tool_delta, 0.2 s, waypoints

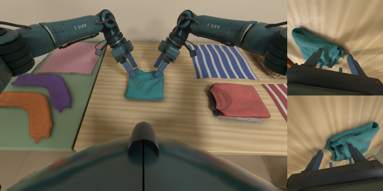R 60 394 455, -47 86 -20, -4 -24 -97, 76. L -45 395 456, 45 87 -21, 4 22 98, 76. Base. Head 0 52. Camera 428, 0 79 62, 100 0 0

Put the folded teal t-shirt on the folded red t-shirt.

R502499504500500500500 L503501505500500500500 B500500500 E501500
